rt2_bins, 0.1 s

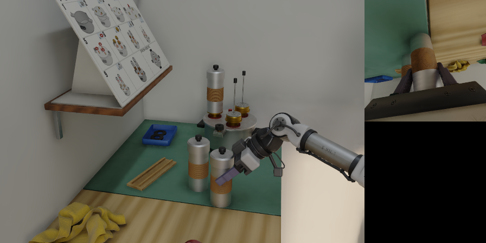R 686 193 91, 70 10 -70, -15 99 0, 59. Base. Camera 466 1092 633, 33 -86 -38, -94 -35 -1

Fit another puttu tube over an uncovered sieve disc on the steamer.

0 128 128 132 128 128 128 140 128 128 128
